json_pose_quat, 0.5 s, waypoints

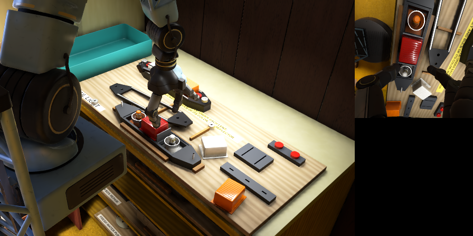R 516 72 120, 5 1 -100, 100 6 5, 69, tips 0 -47 176, 30 123 158, 0 45 178, -30 121 161. Base. Camera -221 -559 827, 63 50 -60, 64 -76 4
{"arm": {"position": [0.516, 0.072, 0.120], "rotation": [0.016, 0.686, 0.727, 0.020], "gripper": 0.069, "thumb": [0.000, -0.047, 0.176], "index": [0.030, 0.123, 0.158], "middle": [0.000, 0.045, 0.178], "ring": [-0.030, 0.121, 0.161]}, "base": [0.000, 0.000, 0.000]}

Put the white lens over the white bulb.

{"arm": {"position": [0.558, -0.039, 0.105], "rotation": [0.010, 0.433, 0.901, 0.018], "gripper": 0.070, "thumb": [0.000, -0.048, 0.176], "index": [0.030, 0.124, 0.157], "middle": [0.000, 0.046, 0.178], "ring": [-0.030, 0.125, 0.157]}}
